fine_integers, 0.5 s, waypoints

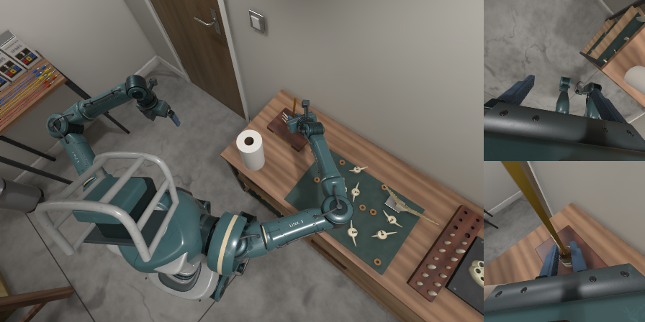R 626 -279 123, 61 44 -66, 59 -81 0, 23. L 418 214 252, 0 0 -100, 0 -100 0, 110. Base. Camera 63 -352 1032, 31 24 -92, 30 -94 -14
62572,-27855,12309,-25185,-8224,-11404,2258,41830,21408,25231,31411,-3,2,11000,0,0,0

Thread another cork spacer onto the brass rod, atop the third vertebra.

62575,-27865,11361,-25198,-8222,-11408,1598,41823,21412,25230,31412,-2,0,11000,1,0,0
